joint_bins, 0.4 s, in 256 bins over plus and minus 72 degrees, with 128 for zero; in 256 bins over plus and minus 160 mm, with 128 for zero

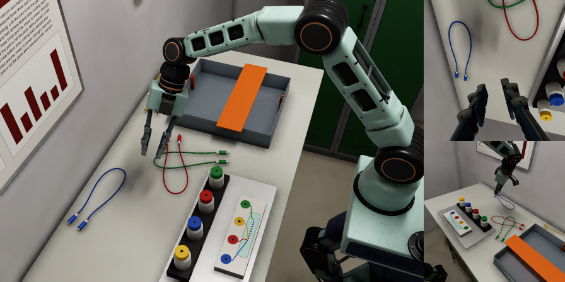R joints 6 36 3 85 31 54 48, 632 78 202, 16 43 -89, -91 -28 -30, 28. Torso joints 380. Base. Camera 223 763 1105, 22 -63 -74, -94 -33 0

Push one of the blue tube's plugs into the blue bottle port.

122 148 130 111 144 122 155 51 128 128 128 128
